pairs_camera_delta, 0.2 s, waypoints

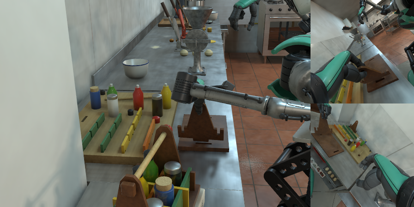R 353 -307 1404, -4 94 35, -97 5 -24, 40, tips 15 19 124, 24 74 125, 6 75 125, -10 40 67, -21 39 60. L 131 11 1030, 19 66 73, -10 75 -65, 3, tips 14 -34 124, 23 -51 126, 6 -53 125, -10 -43 56, -22 -41 51. Base. Camera 549, -3 -93 -36

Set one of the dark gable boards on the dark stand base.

R: position x=+0 y=+0 z=+0 rotation rx=-0.1 ry=+0.6 rz=+0.2 grip=-1 thumb thumb_x=+0 thumb_y=+0 thumb_z=+0 index index_x=+0 index_y=+0 index_z=+0 middle middle_x=+0 middle_y=+0 middle_z=+0 ring ring_x=+0 ring_y=+0 ring_z=-1 little little_x=+0 little_y=+0 little_z=+0 | L: position x=+1 y=-1 z=+0 rotation rx=-1.9 ry=-0.4 rz=-2.9 grip=-3 thumb thumb_x=+4 thumb_y=-18 thumb_z=-6 index index_x=-2 index_y=+11 index_z=-4 middle middle_x=+0 middle_y=+7 middle_z=-4 ring ring_x=+0 ring_y=+0 ring_z=+0 little little_x=+0 little_y=+0 little_z=+0 | base forward=+0 left=+0 turn_left=+0.0
